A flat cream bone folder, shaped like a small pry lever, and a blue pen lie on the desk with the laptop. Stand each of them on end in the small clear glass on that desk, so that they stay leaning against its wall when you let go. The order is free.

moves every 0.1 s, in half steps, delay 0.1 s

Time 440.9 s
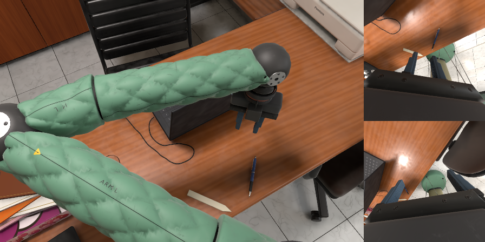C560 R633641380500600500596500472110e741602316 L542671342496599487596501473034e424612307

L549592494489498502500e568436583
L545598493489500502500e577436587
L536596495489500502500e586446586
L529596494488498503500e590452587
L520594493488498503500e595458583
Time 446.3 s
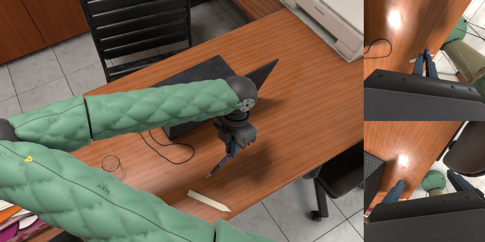C560 R633641380500600500596500472110e741602316 L532692335504597474562478425008e419612297

L488476493498506493500e487612470
L489478494500506493500e498620476
L489476494500508493500e501590481
L485472494500508493500e501554481
L473458493501512488500e501566466
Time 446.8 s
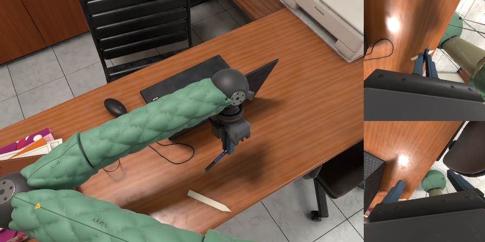C560 R633641380500600500596500472110e741602317 L529686335509596473555473421008e416648288

L459442495501518481500e500564453
L444438496502522477500e497554440
L430440498502522474500e494540434
L417446498506522472500e494530424
L413456500509522472500e492522420
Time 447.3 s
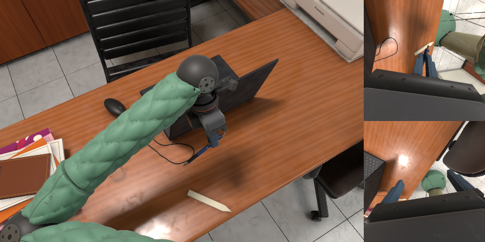C560 R633641380500600500596500472110e741602317 L516672334523594473535466413008e416667272

L406466500511522471500e493514415
L403478500513520472500e493504412
L400492501515518474500e494496411
L400504501517518473500e502508420
L404514499517518473500e506514425
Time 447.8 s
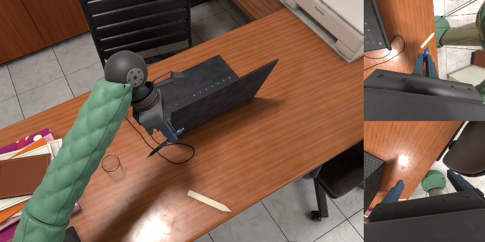C560 R633641380500600500596500472110e741602316 L490665334542588477509470405008e415673247

L408522497519518474500e509516434
L415530494521518475500e516532447
L419538492518520476500e512518454
L429540492517520477500e505498464
L439540492513520480500e507508478
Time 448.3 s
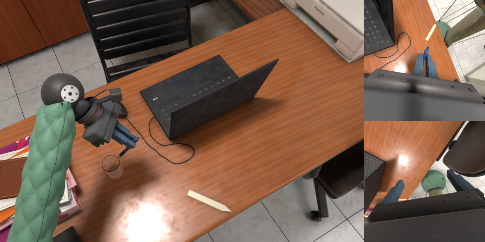C560 R633641380500600500596500472110e741603316 L464673333560578482486488402008e418679228

L456534492509516484500e508516496
L472524494508512489500e504512501
L484514495505508494500
hold
hold
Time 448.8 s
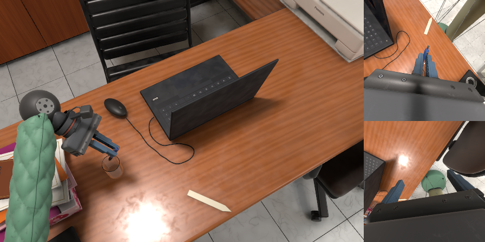C560 R633641380500600500596500472110e741603316 L453681332568570480472500404008e420683223

hold
L500500497
L500516497
L498534499500498500500
L496546499
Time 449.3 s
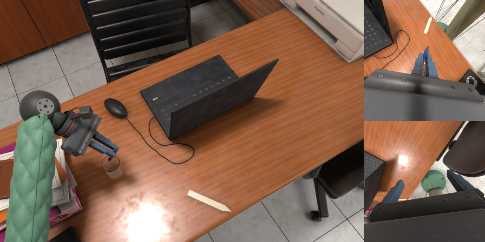C560 R633641380500600500596500472110e741603316 L452683332568570480472500404008e421683223

L494548498
L494548498e504506498
L494540501e502502501
L494534501e500502503
L496524499e499502504
